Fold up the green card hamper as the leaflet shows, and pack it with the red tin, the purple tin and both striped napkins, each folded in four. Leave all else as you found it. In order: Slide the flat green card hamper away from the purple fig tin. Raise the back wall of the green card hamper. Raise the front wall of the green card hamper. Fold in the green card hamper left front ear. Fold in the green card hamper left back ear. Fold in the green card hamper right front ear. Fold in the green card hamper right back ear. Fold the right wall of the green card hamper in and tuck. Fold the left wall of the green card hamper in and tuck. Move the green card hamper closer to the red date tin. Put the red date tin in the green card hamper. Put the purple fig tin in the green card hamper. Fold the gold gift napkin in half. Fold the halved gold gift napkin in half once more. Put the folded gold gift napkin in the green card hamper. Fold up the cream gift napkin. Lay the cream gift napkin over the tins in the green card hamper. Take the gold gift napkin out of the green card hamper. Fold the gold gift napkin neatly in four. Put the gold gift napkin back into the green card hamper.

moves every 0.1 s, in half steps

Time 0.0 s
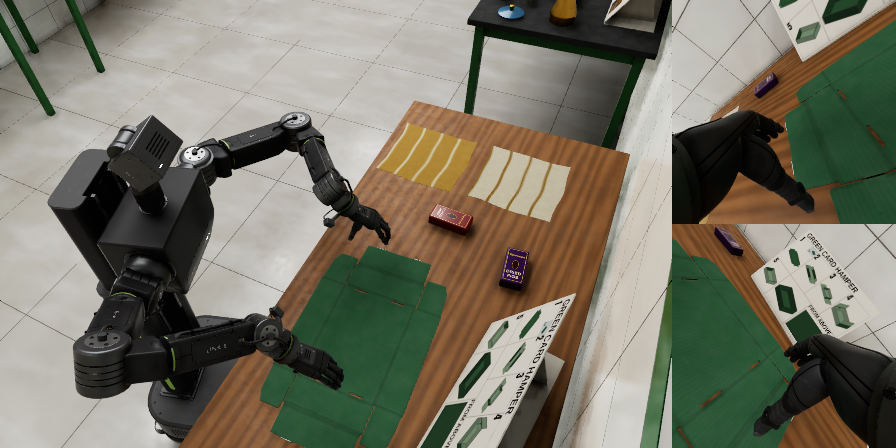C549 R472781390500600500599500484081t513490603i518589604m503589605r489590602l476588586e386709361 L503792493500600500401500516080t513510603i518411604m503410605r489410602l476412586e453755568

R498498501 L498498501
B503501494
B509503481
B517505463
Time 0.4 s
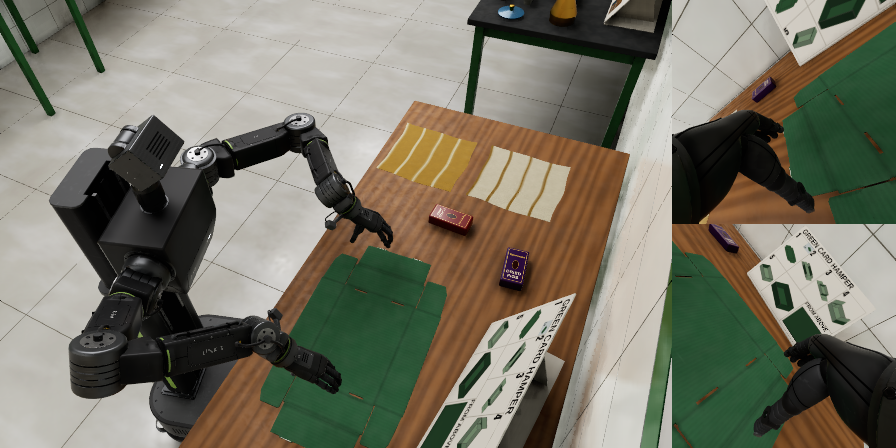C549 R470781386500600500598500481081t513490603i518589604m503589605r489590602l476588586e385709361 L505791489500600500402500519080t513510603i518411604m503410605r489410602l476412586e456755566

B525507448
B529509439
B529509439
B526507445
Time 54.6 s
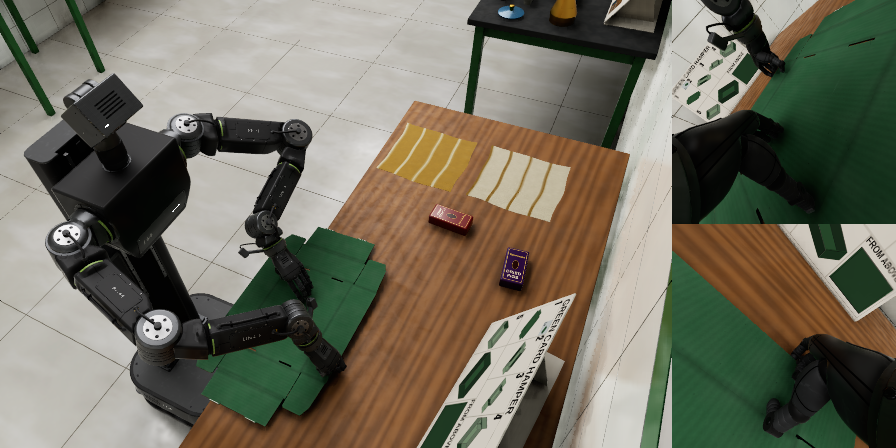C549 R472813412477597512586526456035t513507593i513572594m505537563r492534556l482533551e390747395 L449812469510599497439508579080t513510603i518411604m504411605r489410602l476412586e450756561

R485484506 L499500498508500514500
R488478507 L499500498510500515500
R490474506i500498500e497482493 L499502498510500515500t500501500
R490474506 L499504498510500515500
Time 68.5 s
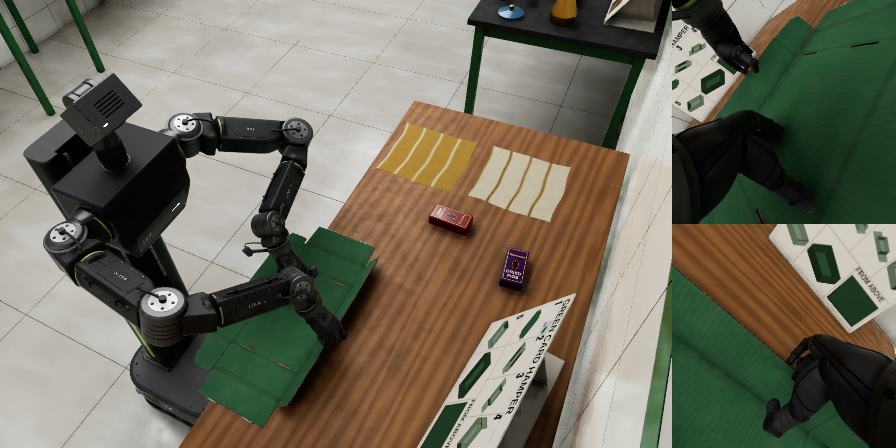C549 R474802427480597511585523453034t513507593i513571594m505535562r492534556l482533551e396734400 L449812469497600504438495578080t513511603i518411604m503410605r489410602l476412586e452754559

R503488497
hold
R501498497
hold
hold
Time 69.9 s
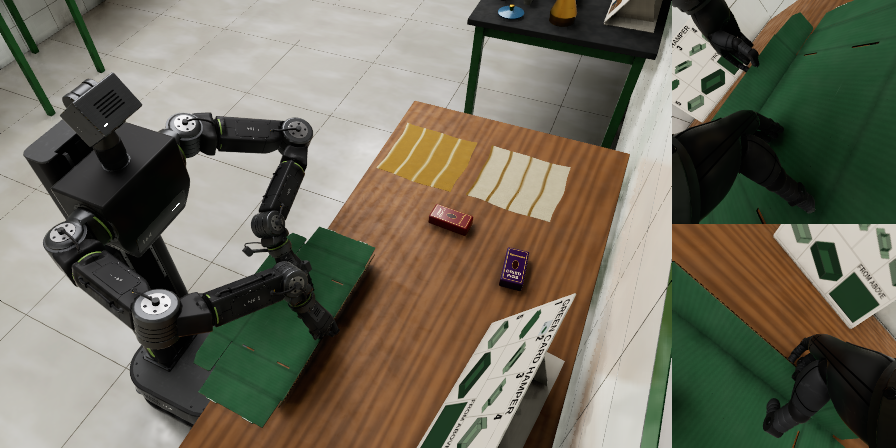C549 R468799430476596513584527454035t513507593i513572594m506536562r492534556l482533551e394732397 L449812469497600504438496579080t513511603i518411604m503410605r489410602l476412586e452754559

R472490515e490482491
R471492513
R475494512
R478496510i500498499
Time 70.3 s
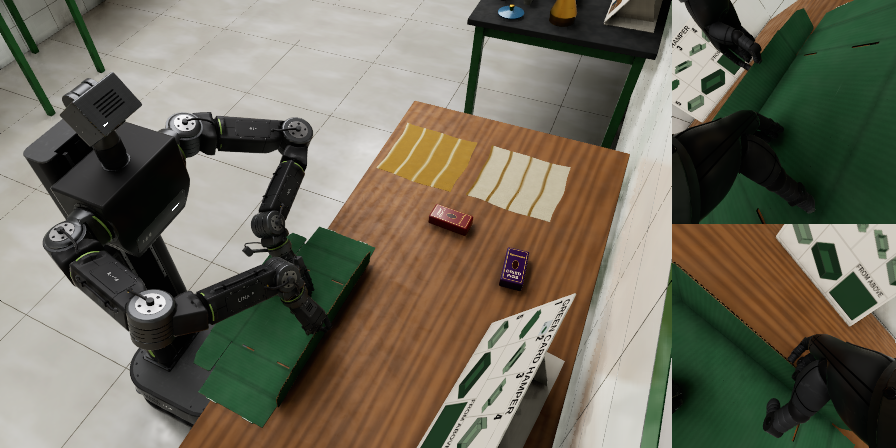C549 R464798432476596513584527454035t513507593i513573594m506536562r492534556l482533551e393730395 L449812469497600504438496579080t513511603i518411604m503410605r489410602l476412586e452754559

R482498509
hold
R498498501
R509498495i500497500
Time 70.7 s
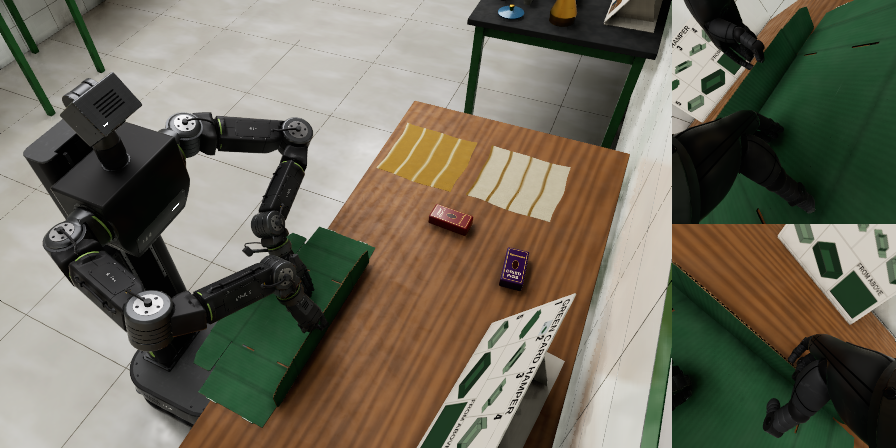C549 R462797433476596513584527454035t513507593i513573593m506536562r492534556l482533551e392729395 L449812469497600504438496578080t513511603i518411604m503410605r489410602l476412586e452754559

R516498492
R519500488
R519502488 Lm499497500
R515502490
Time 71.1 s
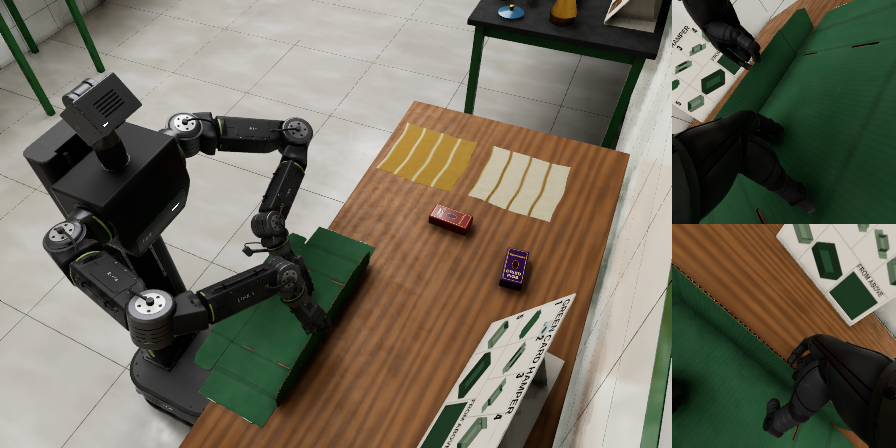C549 R464797432476596514584528454034t513507593i513571593m506536562r492534556l482533551e393730396 L449812469497600504438496578080t513511603i518411604m503410605r489410602l476412586e452754559

R510502494
Lm500497500
hold
hold
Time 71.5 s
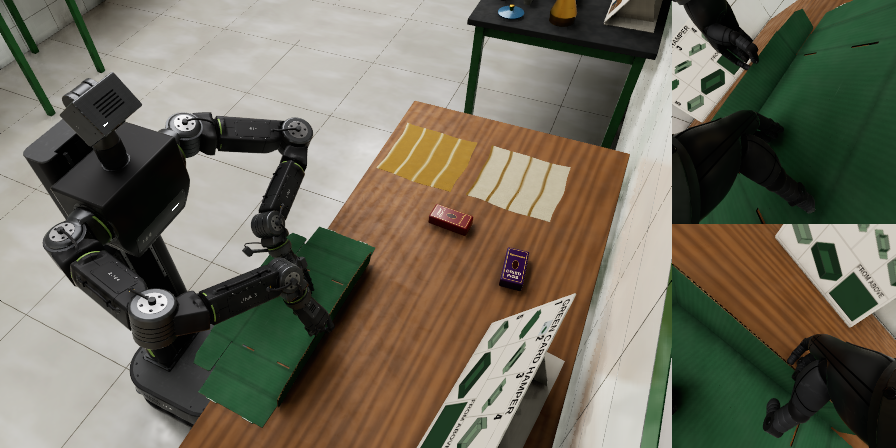C549 R466798431476596514584528454034t513507593i513570593m506536562r492534556l482533551e394730396 L449812469497600504438495579080t513511603i518411604m503410605r489410602l476412586e452754559

Ri499500500
hold
R501500497i500501500
R509502495
R515502490
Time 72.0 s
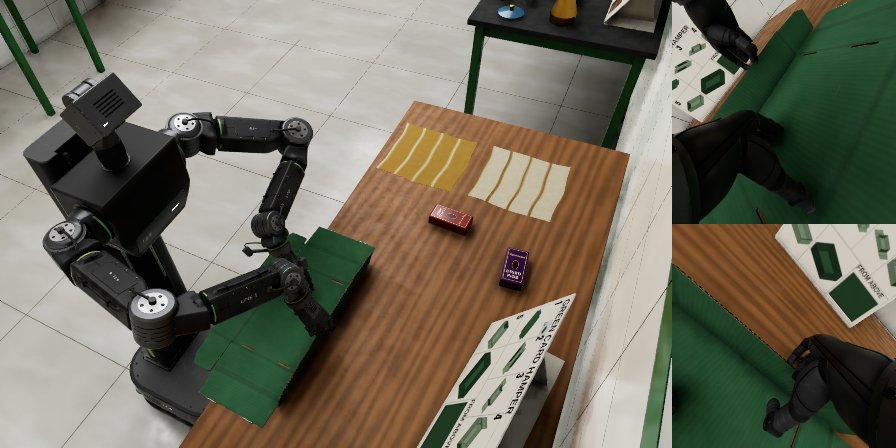C549 R467798430476596514584528454034t513507593i512572593m506536562r492534556l482533551e394731396 L449812469497600504438495579080t513511603i518411604m503410605r489410602l476412586e452754559

R521506488
R525510486
R523512487
R521514488
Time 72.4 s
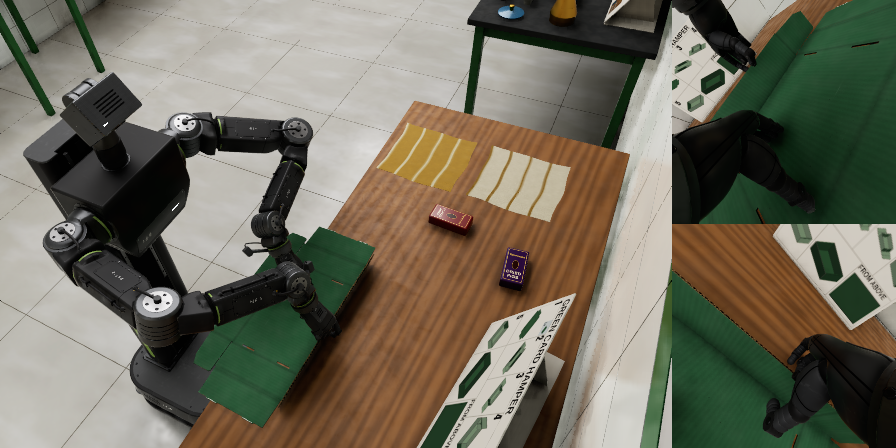C549 R470799428476596514584528454034t513507593i512572593m506536562r492534556l482533551e395732398 L449812469497600504438495579080t513511603i518411604m503410605r489410602l476412586e452754559

R519514488 Lm500498501
R515514490
R510510494
hold
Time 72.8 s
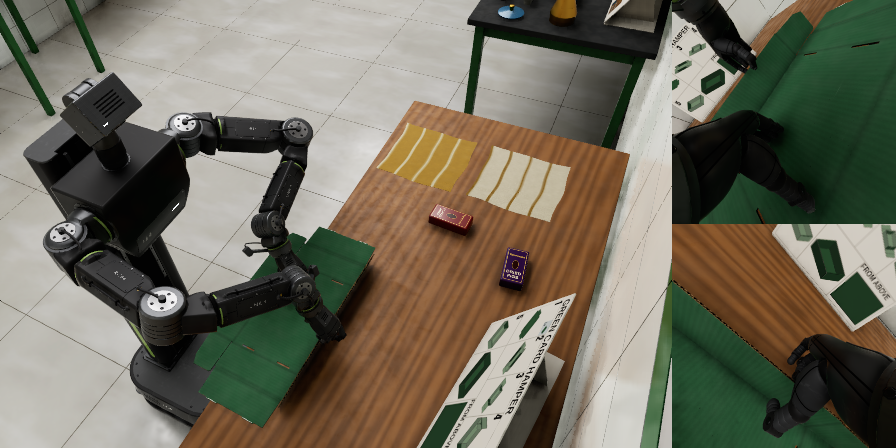C549 R473801427476596514584528454034t513507593i512572593m506536562r492534556l482533551e396734400 L449812469497600504438495579080t513511603i518411604m503410605r489410602l476412586e452754559

hold
hold
R493496503
R483492506
R475486512
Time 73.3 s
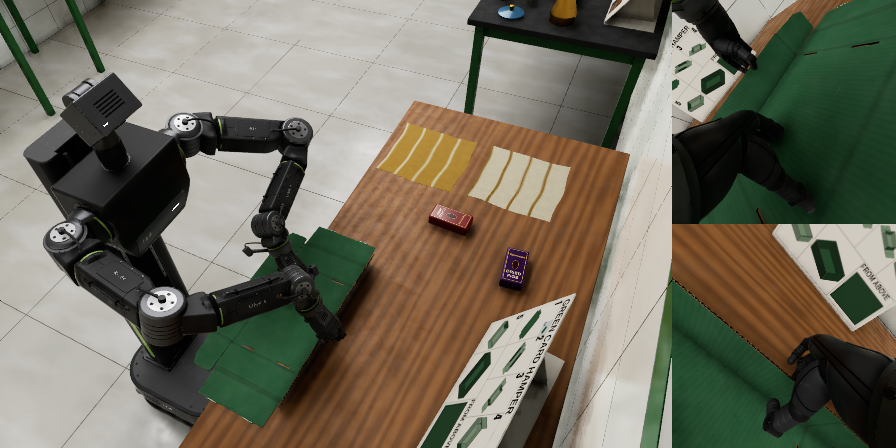C549 R472801428476596514584527454034t513507593i512572593m506536562r492534556l482533551e396734400 L449812469497600504438495579080t513511603i518411604m503410605r489410602l476412586e452754559

R469484514
R466484517e489482483
R464488518e488482485
R462490519
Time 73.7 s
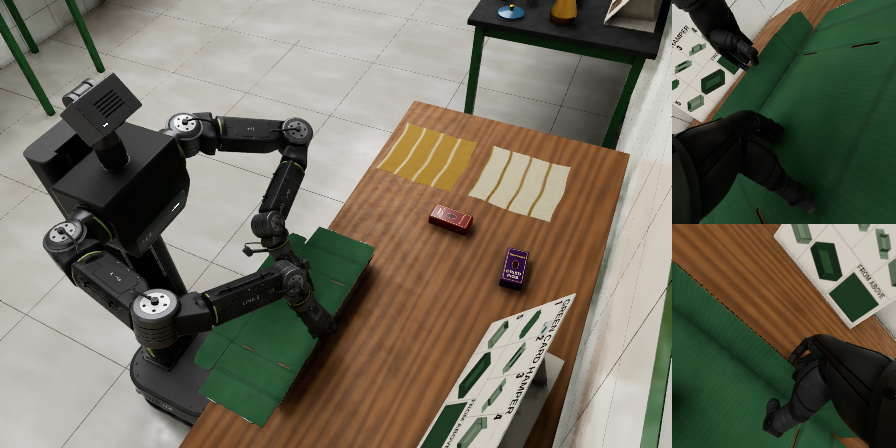C549 R467799430476596513584527454035t513507593i512572593m506536562r492534556l482533551e394731397 L449812469497600504438495579080t513511603i518411604m503410605r489410602l476412586e452754559

R460494520
R460498520
R460502520
R464504518
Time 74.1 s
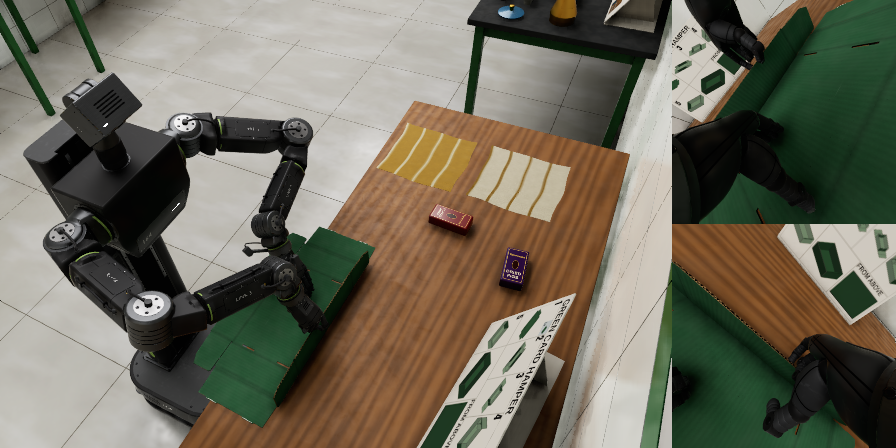C549 R461798433476596513584527454035t513507593i512573593m506536562r492534556l482533551e392730394 L449812469497600504438495579080t513511603i518411604m503410605r489410602l476412586e452754559

R470508516i501498500
R473508515
R477510513i501497500
R482508509
